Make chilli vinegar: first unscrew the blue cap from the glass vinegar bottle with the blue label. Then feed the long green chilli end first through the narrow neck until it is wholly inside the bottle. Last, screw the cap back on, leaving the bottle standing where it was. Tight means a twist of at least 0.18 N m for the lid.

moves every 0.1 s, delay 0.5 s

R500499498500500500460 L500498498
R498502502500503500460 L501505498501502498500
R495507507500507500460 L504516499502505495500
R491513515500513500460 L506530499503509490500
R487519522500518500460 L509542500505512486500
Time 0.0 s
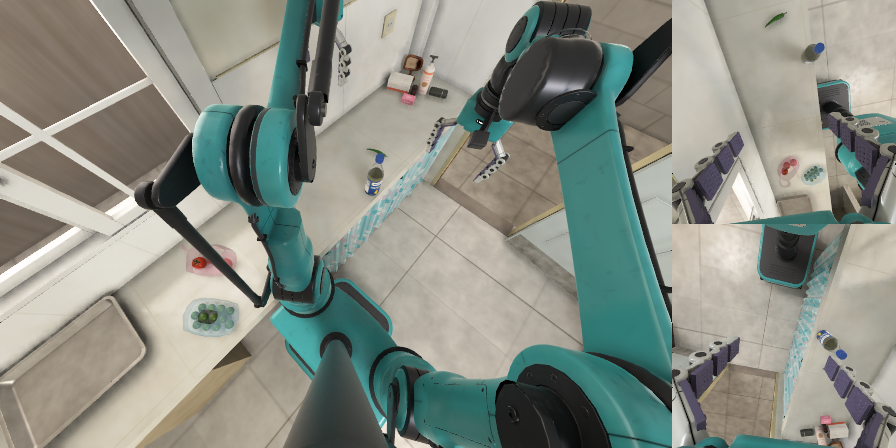C566 R570611338500600500427500568116e548552233 L494593395500600500573500432116e481552292

R485523526500521500500 L510549501506514484500
R483524528501522500500 L511553500506516483500
R484525528501523500500 L512554500506516482500
R484525529501523500500 L512554499506516482500
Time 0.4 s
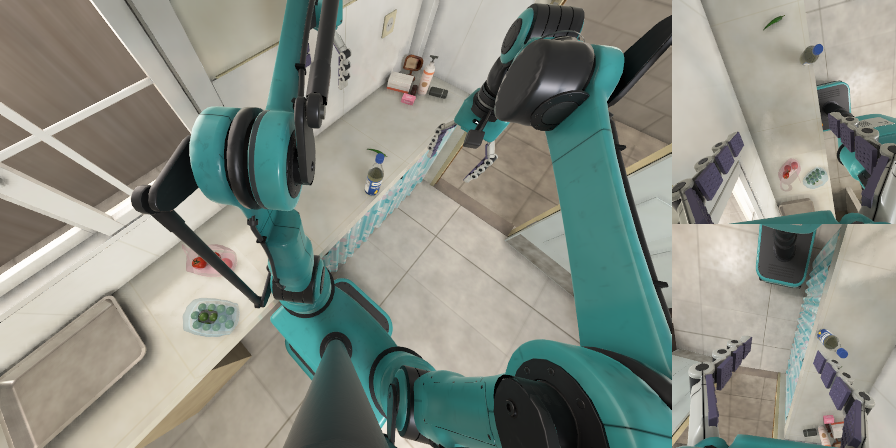C566 R569613341500600500432500573073e548553236 L495598395505600501570498428116e480551289

R484525529501523500500 L511554499506516482500
R483525529500523500500 L511554500506516482500
R483525529500523501500 L511554500506516482500
R484525529501523501500 L511554500506516483500
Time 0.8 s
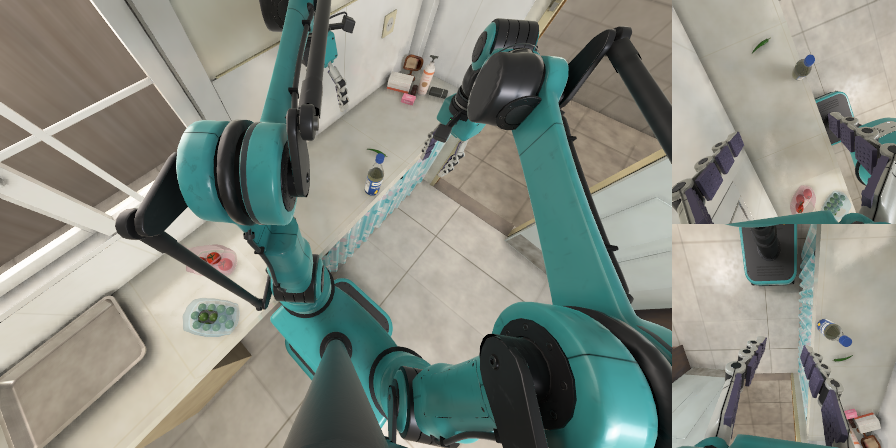C566 R564621350500600500452500587054e548555244 L498615396524597505555491417116e479551285

R484525529501523500500 L511554499506516483500
R483525528501523500500 L511553499506516483500
R483524529500523500500 L511553499506516482500
R483523530501523500500 L511553500506516482500
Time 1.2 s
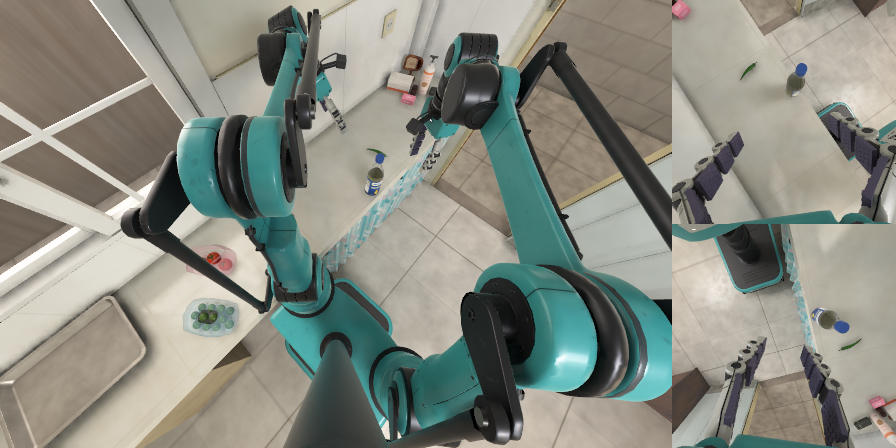C566 R559630360500600499476501597054e548559254 L502634396544589505537487408116e478551290

R483523531501523500500 L512554499505516483500
R482522531501523500500 L514553498505516483500
R482520531501523501500 L518552497505516483500
R481519531500523501500 L522550496506516483500
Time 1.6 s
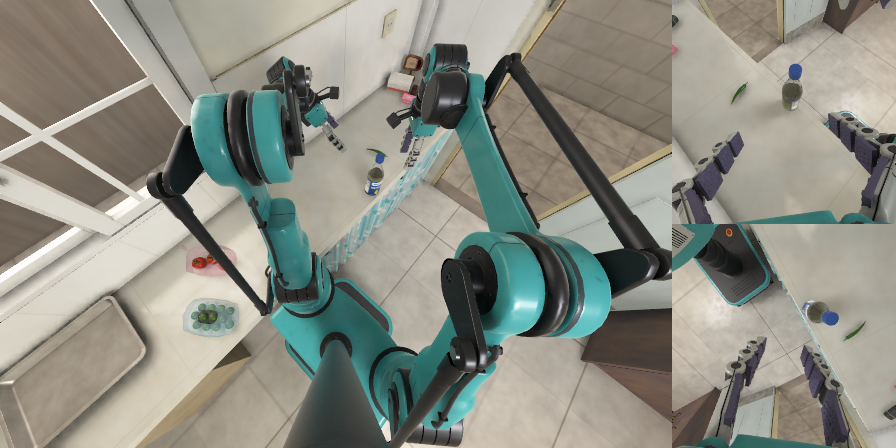C566 R553639370500600500503500600054e547564263 L506652396562579501517488402116e476555304

R483516529500521500500 L525544495505514485500
R485513526500518500500 L527537494504511489500
R489508518501513500500 L522525494502507494500
hold
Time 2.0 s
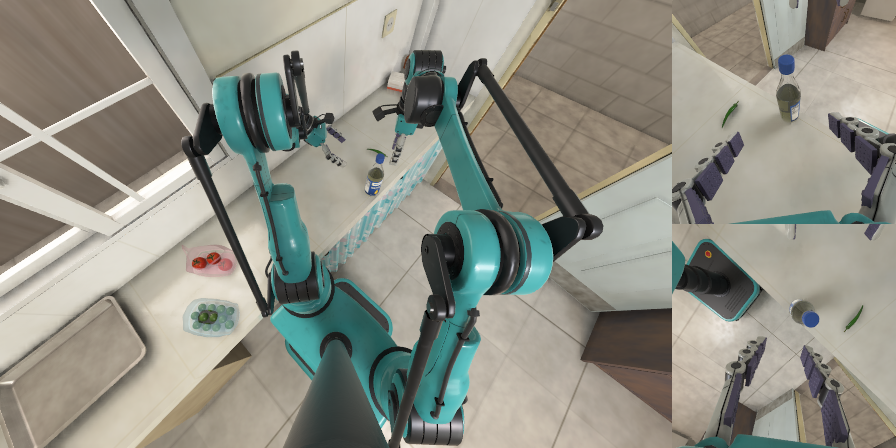C566 R548646380500600500529500596054e545572273 L511670396576565493497493400116e473565324

L506503496
R500499499501501500500
L500499499
R500499499
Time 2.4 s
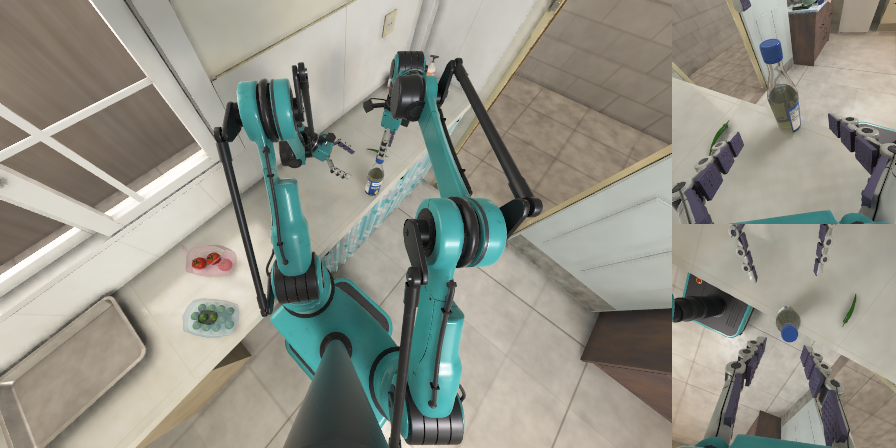C566 R543652389500600499549501587054e543581282 L519684395583554485483500401116e473577339

R500500499 L502500499
R501506498 L512506497
R501513498 L524513495
R501519499 L538522493
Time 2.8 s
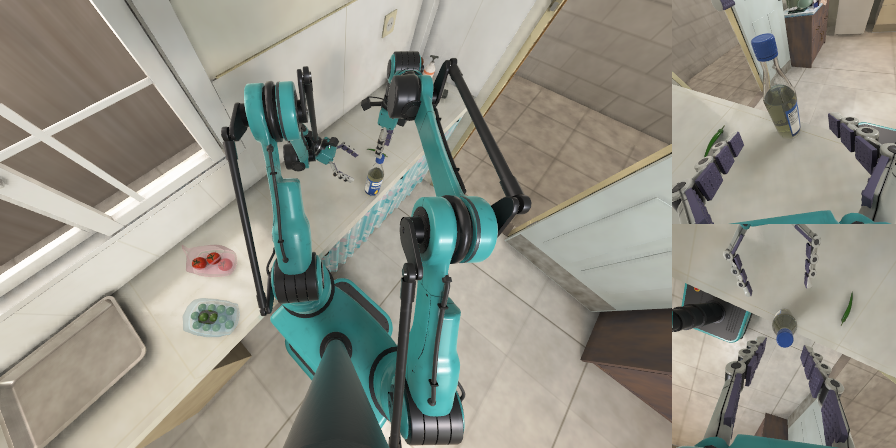C566 R542652391500600500551500586054e543581283 L521685394583553484482500402116e473578341

R501521500 L546528492
R501521499 L544527492
R500520498 L537522492
R500513498 L527515493
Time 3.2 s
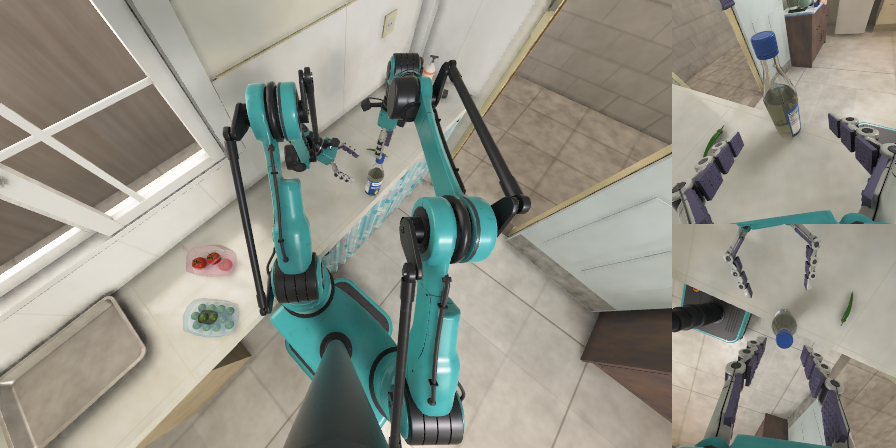C566 R542654391500600500551500586054e543582283 L524687394583553484482500402116e475579342

L519510494
L511505497
hold
hold
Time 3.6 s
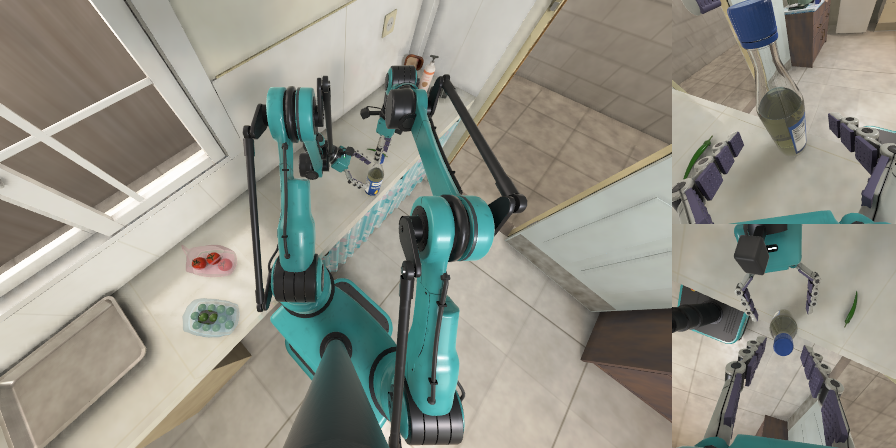C566 R542662391500600500551500586054e543583284 L537697392583553484482500402116e482585347

hold
hold
hold
R500497498 L500497498
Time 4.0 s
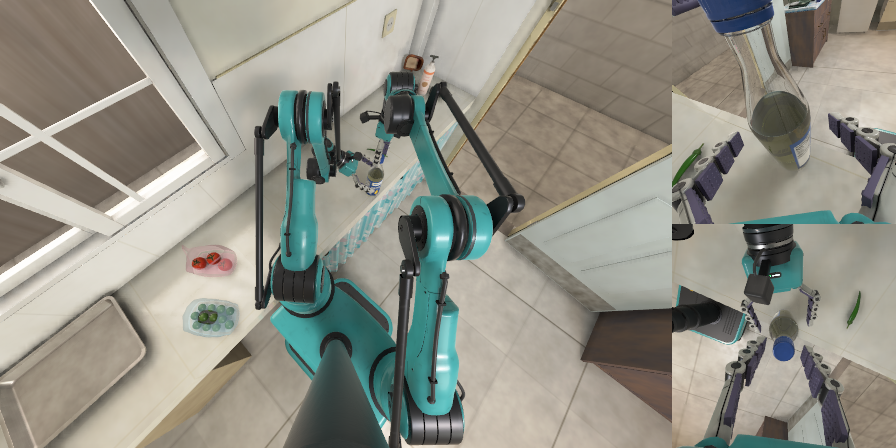C566 R542664391500600500551500586054e543583284 L542700391583553484482500402116e485588348

R500497497
hold
L500497498
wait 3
R500498498500500500460 L500498498500500500460
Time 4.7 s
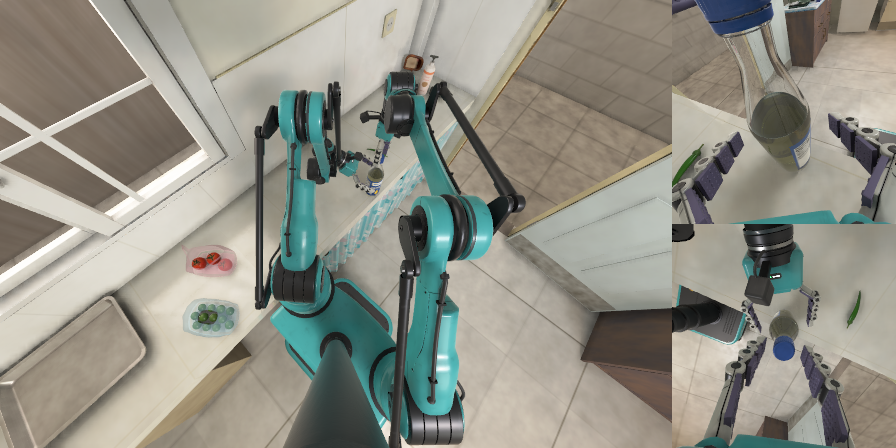C566 R542663391500600500551500586054e543583284 L542699391583553484482500402116e485587348

R500498499500500500460 L500498498500500500460
R500498499500500500460 L500498498500500500460
R500498499500500500460 L500498499500500500460
R500498499500500500490 L500498499500500500460
R500498499500500500490 L500498499500500500460
R500498499500500500490 L500498499501500500460
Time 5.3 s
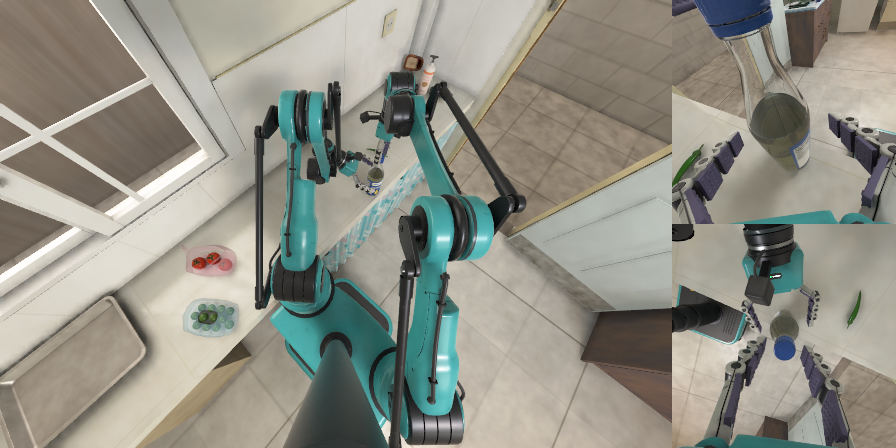C566 R542663390500600500551500586053e543583284 L542699391583553484482500402112e485587348

L500498498501500500490
L500498498501500500490
L500498499500500500490
hold
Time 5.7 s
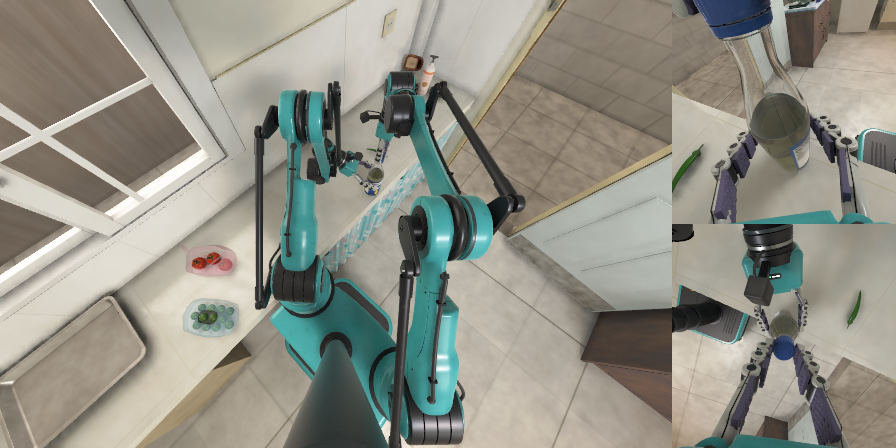C566 R542663391500600500551500586030e543583284 L542699391583553484482500402064e485587348

hold
R500498498
hold
hold
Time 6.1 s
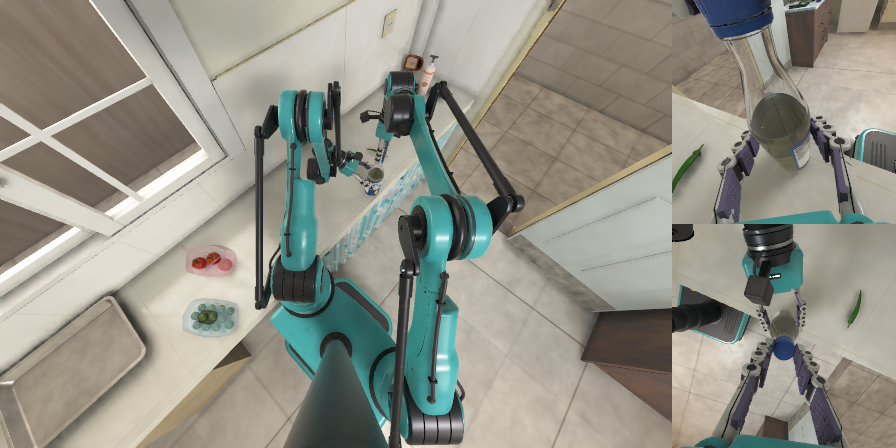C566 R542663391500600500551500586030e543583285 L542699391583553484482500402064e485587348

hold
R500498499501477500500
R500498499501454500500
R500498498500435500500
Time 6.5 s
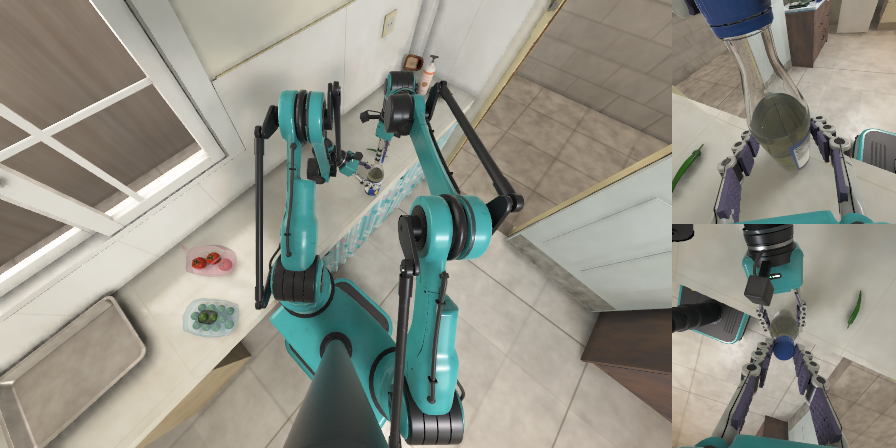C566 R542663391500600500551500586030e543583284 L542699391583553484482500402064e485587348

R500497498500428500500
R500497498500426500500
R500498498500426500500
R500498498500427500500
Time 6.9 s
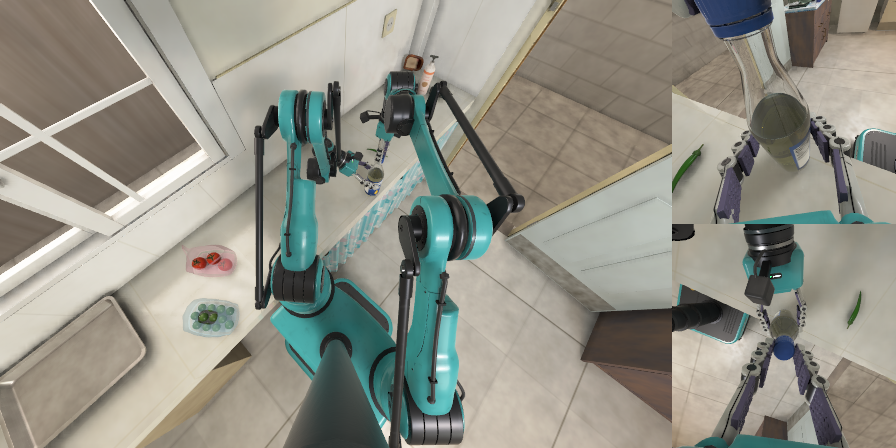C566 R542663391500600500542500591030e543583284 L542699391583553485483500402064e485587348

R500498498500427500500
R500498498500426500500
R500497498500426500500
R500497498500426500500
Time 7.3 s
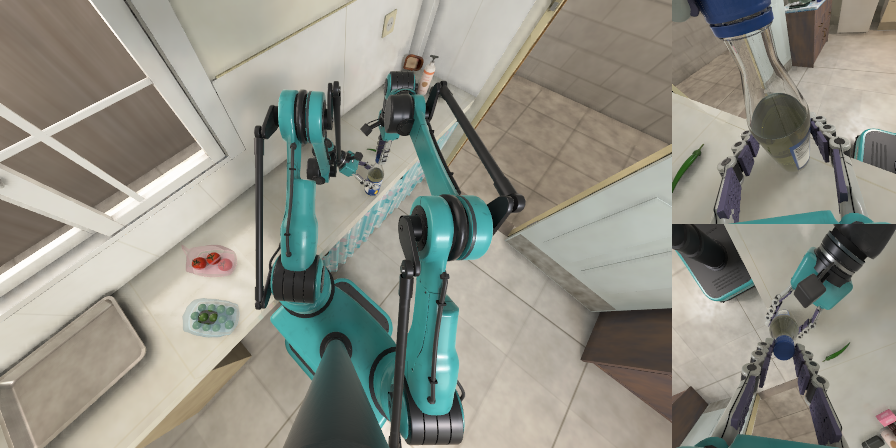C566 R542663391500600500464500593030e543583284 L542699391583553485482500402064e485587348

R500497498500427499500
R500498498500427499500
R500498498500426499500
R501498498500426500500
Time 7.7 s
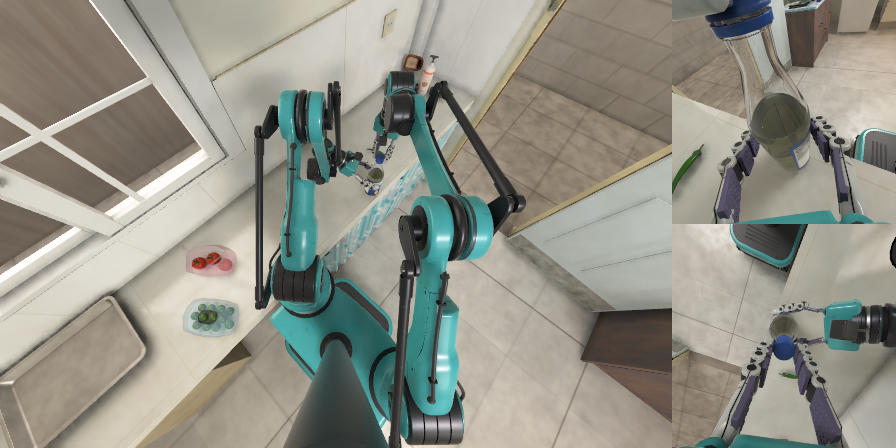C566 R542663391500600500407500536030e543583284 L542699391583553485482500402064e485587348

R501497498500426500500
R501497498500427500500
R501497498500427499500
R500497498500426499500
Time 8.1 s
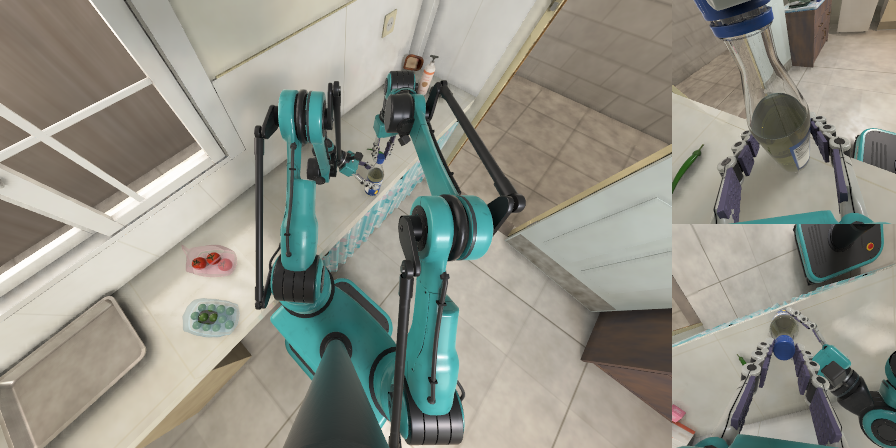C566 R542663391500600500410500456030e543583284 L542699391583553485482500402064e485587348

R500497498501426500500
R501497498501426500500
R501497498501426500500
R501497498501426500500
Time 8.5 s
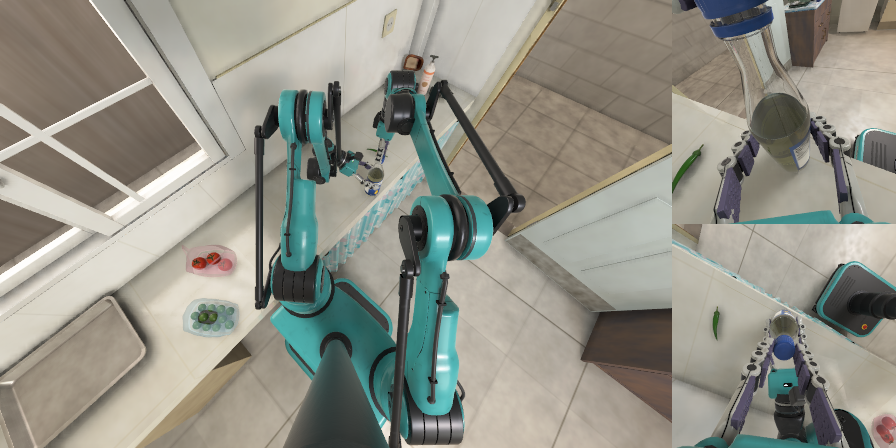C566 R542663391500600500473500404030e543583284 L543699391583554484482500402064e485587348

R500497499500430500500
R500495499500450500500
R500493499500472500500
hold
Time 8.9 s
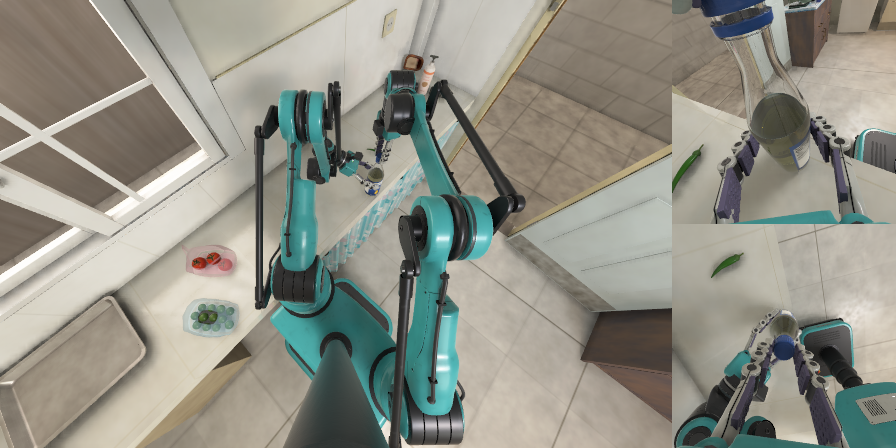C566 R542663391500600500553500415030e543583284 L543699391583553484482500402064e485587348

R500496498
hold
hold
R500494498 L500498498501500500524
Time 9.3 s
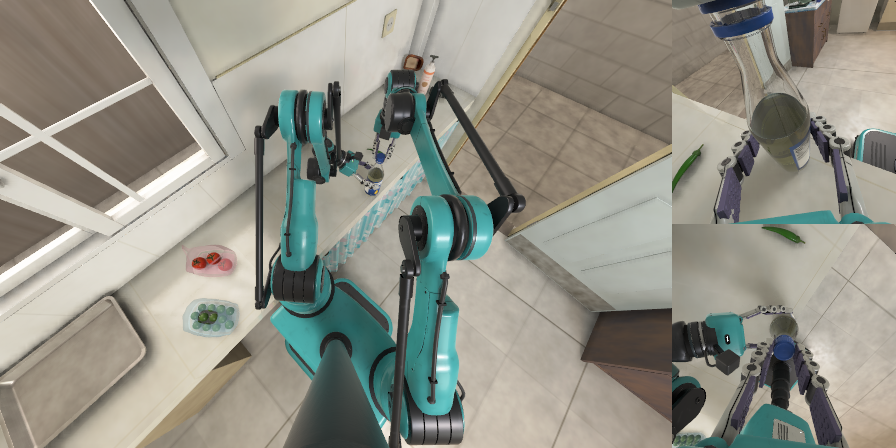C566 R542662391500600500595500470030e543583284 L542699391583553484482499402064e485587348

R500490498
R500484498
R501481498 L500498499500500500500
R506482494501502500500
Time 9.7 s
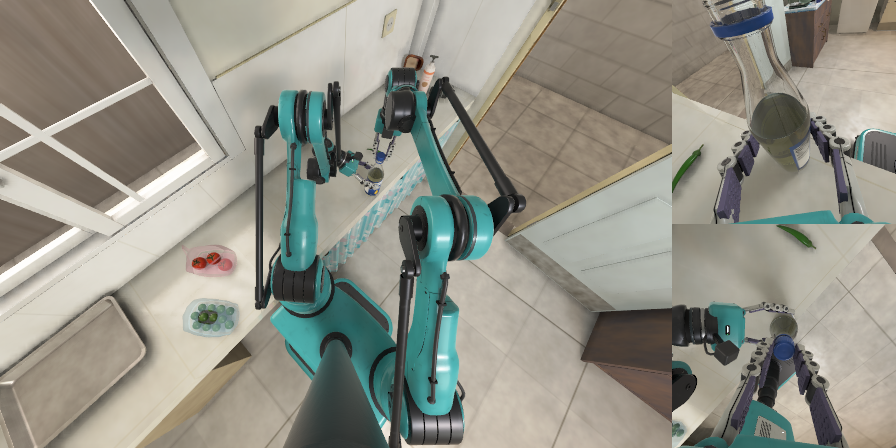C566 R542661391500600500597500475030e543583284 L542699391583553484482500402064e485587348

R514486490501504500500 L498497499
R524491483501507500500 L489491500
R532494477500509500500 L477484502
R537497473500510500500 L462474505
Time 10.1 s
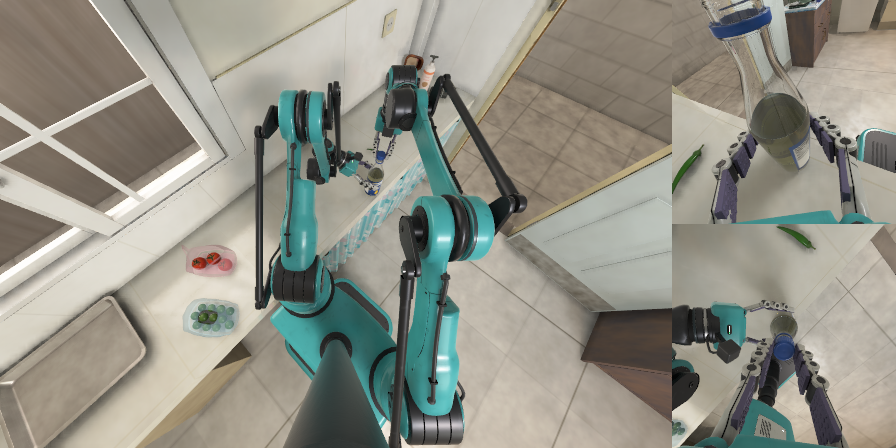C566 R542658391500600500597500475030e543582284 L542699391583553485482500402089e485587348

R540497472499510500500 L454469509501501502500
R540498472499510500500 L459470518503503508500
R540498472499510499500 L473476527505504514500
R536499475500509499500 L496487536507506519500
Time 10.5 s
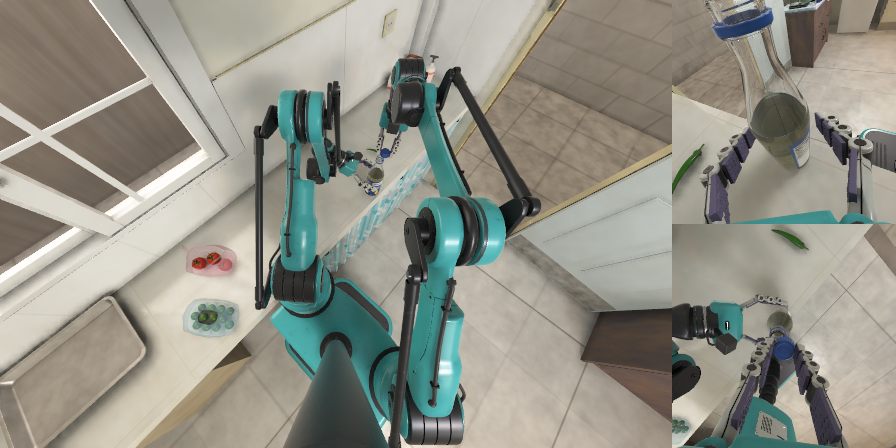C566 R547654387500600501596500471030e546577279 L541698391583553484482500402088e483586347

R530499479500508499500 L516497540508506521500
R519498486500505500500 L529504543508507522500
L534507543509507522500
L535508544509506522500
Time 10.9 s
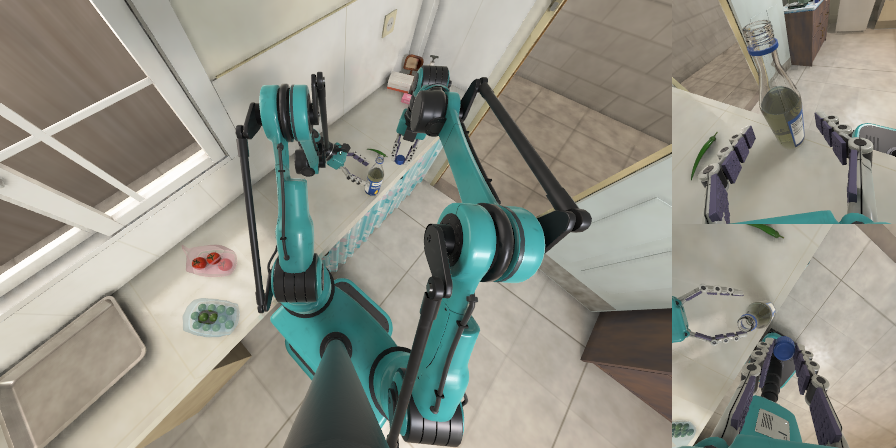C566 R560654379499600500592501460030e551572273 L528689395581557484480501402088e478579341

L536507543509506522500
L536507543509506522500
L537508543509506522500
L536510543510506522500
